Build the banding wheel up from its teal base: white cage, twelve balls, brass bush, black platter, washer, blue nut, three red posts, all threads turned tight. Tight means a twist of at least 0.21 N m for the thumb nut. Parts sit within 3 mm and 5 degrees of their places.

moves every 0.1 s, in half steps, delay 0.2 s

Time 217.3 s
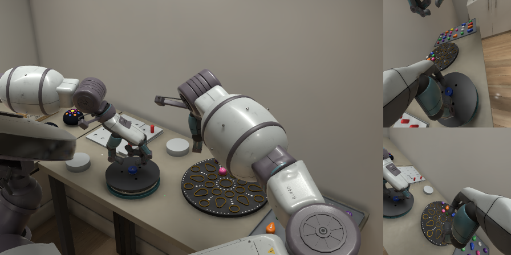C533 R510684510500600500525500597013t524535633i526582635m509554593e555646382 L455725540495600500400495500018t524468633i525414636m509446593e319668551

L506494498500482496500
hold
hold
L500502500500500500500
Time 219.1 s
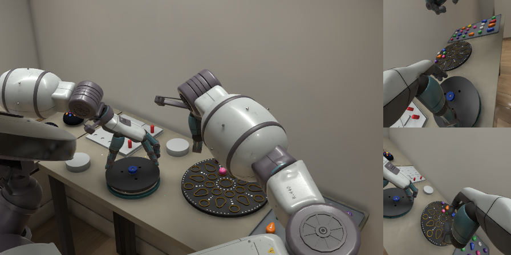C533 R510684510500600500525500597013t524535633i526582635m509554593e555646382 L458723540500600500403500478119t522513652i534371654m509370655e318668551

L498516501t500492501i500511500m500509500
L498520501500498500500t500489501i500506499m500511500
L500520500t500488501m500511500
L500514500i500504499m500511500
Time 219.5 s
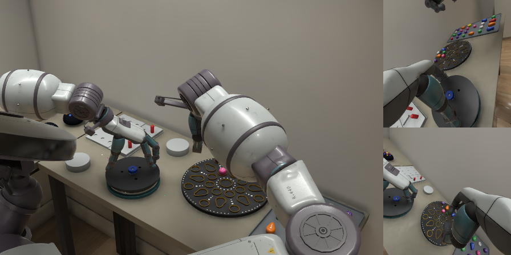C533 R510684510500600500525500597013t524535633i526582635m509554593e555646382 L457725540500600500403500478112t521510653i534380657m509375654e318668551

L500508500i500507500m500511500
L500504500t500499498i500510500m500511500
Lt500496499i500511500m500512500
Lt500492500i500510500m500512500
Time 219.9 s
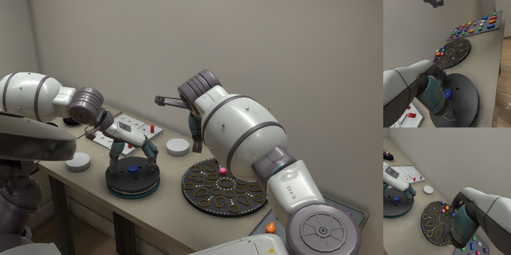C533 R510684510500600500525500597013t524535633i526582635m509554593e555646382 L457728540500600500403500477089t522497654i534387655m509389654e318669551

Lt500490500i500510500m500512500
Lt500489500i500510500m500511500
Lt500490500i500511500m500511500
Lt500490500i500512500m500511500
